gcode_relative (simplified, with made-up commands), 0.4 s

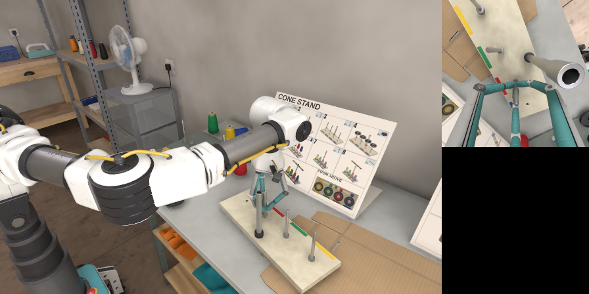R 553 -562 67, 2 4 -100, -43 90 3, 3, tips 0 -6 199, 8 4 199, -7 5 199. Base. Camera 73 -961 630, 55 67 -50, 75 -66 -6

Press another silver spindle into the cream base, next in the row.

G91 G1 X0.4 Y0.1 Z-14.0 A0.0 B0.0 C0.0 S0.0
